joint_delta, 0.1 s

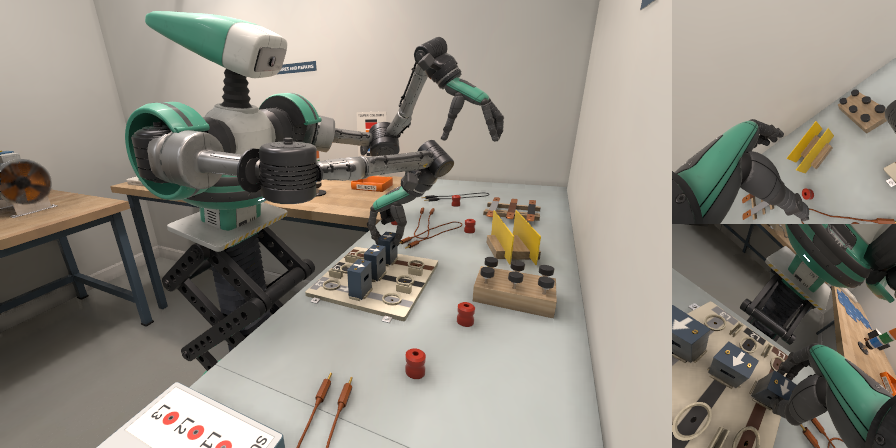R joints 95 2 -92 64 120 -102 -113, 423 65 868, 0 0 -100, -100 2 0, 27, tips 15 25 125, 24 67 126, 6 67 125, -10 42 56, -22 42 51. L joints 76 42 -28 102 51 -107 30, 565 249 1087, 0 0 -100, -100 0 0, 96, tips 15 12 123, 21 -106 124, 4 -106 125, -13 -107 122, -28 -104 102. Torso joints 200. Base. Camera 718 -676 1216, -47 81 -36, 87 49 -6

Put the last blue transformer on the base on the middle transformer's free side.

R499500499500499501499502t500499500i500502500m500502500r500500500l500500500 L501500500500500499500500 B500500500
